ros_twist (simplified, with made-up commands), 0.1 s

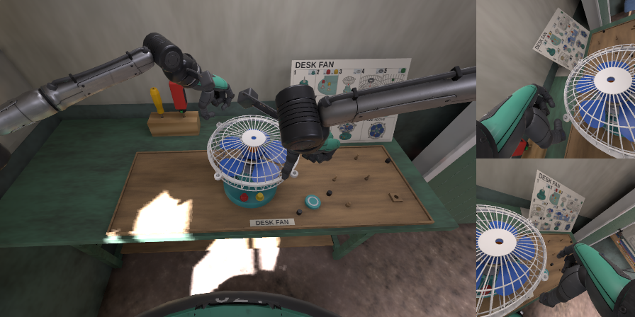R 381 -136 1063, 0 0 -100, 73 -69 0, 56, tips 18 0 125, 14 99 125, 6 43 74, -10 40 66, -22 39 59. L 559 57 1059, 0 -1 -100, -72 70 0, 14, tips 18 -26 107, 17 -68 108, 6 -43 74, -10 -40 66, -21 -39 59. Base. Head 0 49. Camera 88 0 1426, 64 0 -77, 0 -100 0

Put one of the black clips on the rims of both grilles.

right_twist: {linear: {x: 0.000, y: 0.000, z: 0.000}, angular: {x: 0.00, y: 0.00, z: 0.00}}
right_gripper: {position: 0.070}
right_thumb: {thumb_x: -0.018, thumb_y: -0.005, thumb_z: 0.002}
right_index: {index_x: 0.000, index_y: 0.000, index_z: 0.000}
right_middle: {middle_x: 0.000, middle_y: 0.000, middle_z: 0.000}
right_ring: {ring_x: 0.000, ring_y: 0.000, ring_z: 0.000}
right_little: {little_x: 0.000, little_y: 0.000, little_z: 0.000}
left_twist: {linear: {x: 0.000, y: 0.000, z: 0.000}, angular: {x: 0.00, y: 0.00, z: 0.00}}
left_gripper: {position: 0.014}
left_thumb: {thumb_x: 0.000, thumb_y: 0.000, thumb_z: 0.000}
left_index: {index_x: 0.000, index_y: 0.000, index_z: 0.000}
left_middle: {middle_x: 0.000, middle_y: 0.000, middle_z: 0.000}
left_ring: {ring_x: 0.000, ring_y: 0.000, ring_z: 0.000}
left_little: {little_x: 0.000, little_y: 0.000, little_z: 0.000}
cmd_vel: {linear: {x: 0.000, y: 0.000}, angular: {z: 0.00}}
head: {pan: 0.00, tilt: 0.00}
